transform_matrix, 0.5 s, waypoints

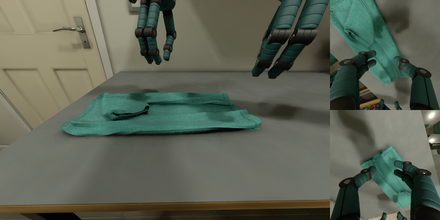R 405 -182 128, 6 1 -100, -88 47 -5, 40, tips 0 -29 146, 12 28 147, -12 28 147. L 489 11 135, 0 0 -100, 86 -52 0, 39, tips 0 29 145, 12 -27 147, -12 -28 147. Base. Head 0 32. Camera 189 0 162, 85 0 -52, 0 -100 0
right matrix: -0.466 -0.883 0.058 0.405 -0.884 0.468 0.007 -0.182 -0.034 -0.048 -0.998 0.128; gripper: 0.040; thumb: 0.000 -0.029 0.146; index: 0.012 0.028 0.147; middle: -0.012 0.028 0.147
left matrix: 0.515 0.857 -0.003 0.489 0.857 -0.515 0.000 0.011 -0.002 -0.002 -1.000 0.135; gripper: 0.039; thumb: 0.000 0.029 0.145; index: 0.012 -0.027 0.147; middle: -0.012 -0.028 0.147
base: 0.000 0.000 0.000
head: 0.001 0.550

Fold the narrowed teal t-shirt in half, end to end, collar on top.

right matrix: -0.829 -0.552 0.086 0.397 -0.551 0.833 0.043 -0.188 -0.096 -0.012 -0.995 0.108
left matrix: 0.912 0.410 -0.027 0.502 0.411 -0.911 0.035 -0.119 -0.010 -0.043 -0.999 0.119
head: -0.002 0.548
